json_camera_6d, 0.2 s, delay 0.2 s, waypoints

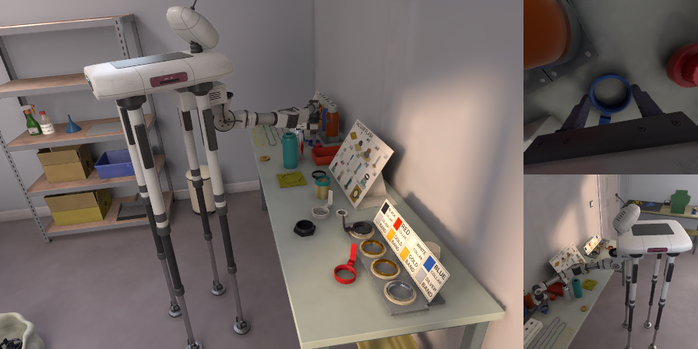R 326 -211 2176, 8 88 47, -12 47 -87, 72. Base. Camera 1669, -8 -88 -46
{"arm": {"position": [0.326, -0.211, 2.176], "rotation": [0.990, -0.010, -0.142, -0.121, 0.474, -0.872], "gripper": 0.072}, "base": [0.000, 0.000, 0.000]}

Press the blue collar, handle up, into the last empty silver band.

{"arm": {"position": [0.325, -0.218, 2.172], "rotation": [0.990, -0.010, -0.143, -0.121, 0.474, -0.872], "gripper": 0.060}, "base": [0.000, 0.000, 0.000]}
